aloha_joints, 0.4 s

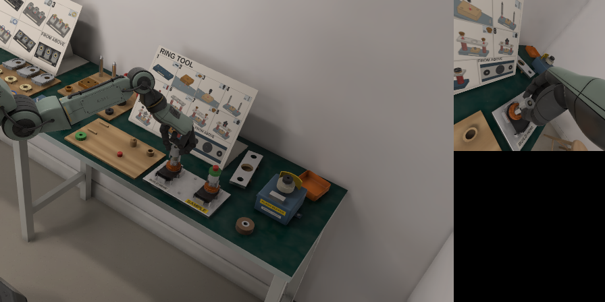R joints -2 29 79 -21 -77 33, 764 -32 897, 1 -1 -100, 85 -53 2, 23, tips 19 35 148, 31 77 150, 8 78 149, -13 52 67. Torso joints 672. Camera 172 -1151 1863, 46 65 -60, 87 -45 18
[-0.034, 0.511, 1.387, -0.365, -1.340, 0.575, 0.20, 0.019, 0.035, 0.148, 0.031, 0.077, 0.150, 0.008, 0.078, 0.149, -0.013, 0.052, 0.067, 0.672]

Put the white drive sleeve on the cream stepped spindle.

[-0.035, 0.505, 1.368, -0.368, -1.317, 0.586, 0.07, 0.021, 0.053, 0.143, 0.030, 0.067, 0.147, 0.008, 0.070, 0.146, -0.013, 0.052, 0.067, 0.672]
